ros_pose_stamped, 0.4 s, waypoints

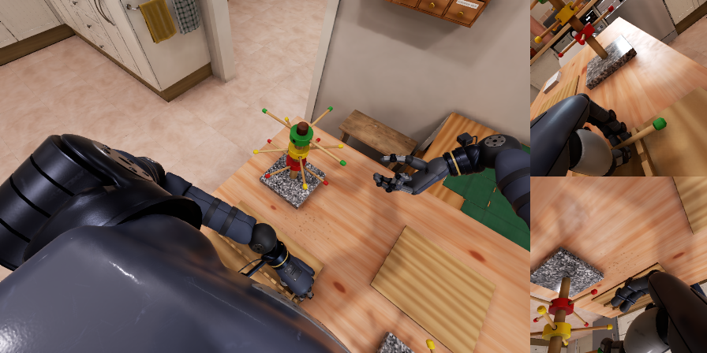R 562 -1 244, -27 95 -14, -35 -23 -91, 42, tips 15 18 125, 24 76 126, 7 75 125, -9 40 66, -21 39 59. L 206 7 30, -1 -20 -98, 3 98 -20, 4, tips 15 -37 124, 24 -56 126, 6 -57 125, -10 -41 65, -21 -39 58. Base. Head 38 59. Camera 104 42 763, 41 32 -86, 61 -79 0
right_pose: {position: {x: 0.5618, y: -0.0007, z: 0.2436}, orientation: {x: -0.754, y: 0.051, z: 0.222, w: 0.617}}
right_gripper: {position: 0.0420}
right_thumb: {thumb_x: 0.0147, thumb_y: 0.0184, thumb_z: 0.1246}
right_index: {index_x: 0.0241, index_y: 0.0756, index_z: 0.1257}
right_middle: {middle_x: 0.0067, middle_y: 0.0753, middle_z: 0.1254}
right_ring: {ring_x: -0.0095, ring_y: 0.0396, ring_z: 0.0663}
right_little: {little_x: -0.0213, little_y: 0.0393, little_z: 0.0593}
left_pose: {position: {x: 0.2056, y: 0.0067, z: 0.0295}, orientation: {x: -0.013, y: -0.995, z: 0.098, w: 0.005}}
left_gripper: {position: 0.0037}
left_thumb: {thumb_x: 0.0151, thumb_y: -0.0375, thumb_z: 0.1243}
left_index: {index_x: 0.0239, index_y: -0.0557, index_z: 0.1257}
left_middle: {middle_x: 0.0061, middle_y: -0.0567, middle_z: 0.1248}
left_ring: {ring_x: -0.0098, ring_y: -0.0406, ring_z: 0.0652}
left_little: {little_x: -0.0215, little_y: -0.0393, little_z: 0.0584}
base: {forward: 0.0000, left: 0.0000, turn_left: 0.000}
head: {pan: 0.660, tilt: 1.030}

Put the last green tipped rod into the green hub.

right_pose: {position: {x: 0.5619, y: -0.0006, z: 0.2436}, orientation: {x: -0.754, y: 0.051, z: 0.222, w: 0.616}}
right_thumb: {thumb_x: 0.0148, thumb_y: 0.0178, thumb_z: 0.1241}
right_index: {index_x: 0.0240, index_y: 0.0761, index_z: 0.1256}
right_ring: {ring_x: -0.0095, ring_y: 0.0397, ring_z: 0.0664}
right_little: {little_x: -0.0212, little_y: 0.0394, little_z: 0.0593}
left_pose: {position: {x: 0.2057, y: 0.0067, z: 0.0355}, orientation: {x: -0.014, y: -0.995, z: 0.098, w: 0.005}}
left_gripper: {position: 0.0000}
left_thumb: {thumb_x: 0.0162, thumb_y: -0.0485, thumb_z: 0.1208}
left_index: {index_x: 0.0231, index_y: -0.0497, index_z: 0.1239}
left_middle: {middle_x: 0.0062, middle_y: -0.0516, middle_z: 0.1230}
left_ring: {ring_x: -0.0098, ring_y: -0.0406, ring_z: 0.0609}
left_little: {little_x: -0.0209, little_y: -0.0393, little_z: 0.0547}
